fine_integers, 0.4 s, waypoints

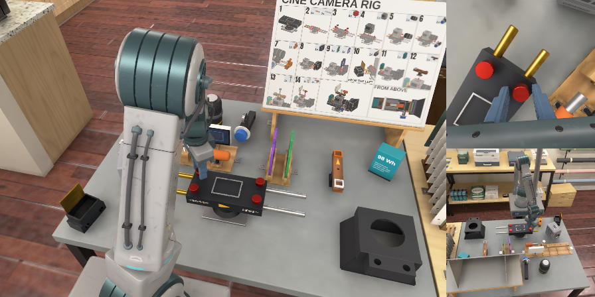R 451 21 113, 0 0 -100, 76 65 0, 34. Base. Camera -112 -196 795, 68 18 -71, 23 -97 -2
45125,2133,11319,-13224,-28478,59,3350,0,0,0

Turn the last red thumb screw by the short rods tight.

45143,2104,11307,-516,-31396,-19,3350,-1,-6,-1
